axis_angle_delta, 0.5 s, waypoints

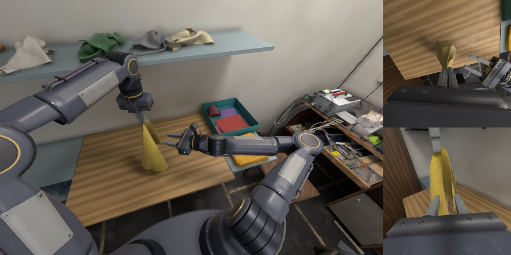R 456 -29 1071, 56 80 -23, 82 -57 1, 36. L 492 54 1175, 0 0 -100, -34 -94 0, 3. Base. Camera 49 -23 1570, 65 -19 -73, -28 -96 0

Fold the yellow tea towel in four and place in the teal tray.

right position: -0.5 -2.2 -5.4; rotation: 0.23 -0.06 0.97 5.2; gripper: 3.9
left position: 0.0 0.0 0.0; gripper: 0.2
base: 0.0 0.0 0.0
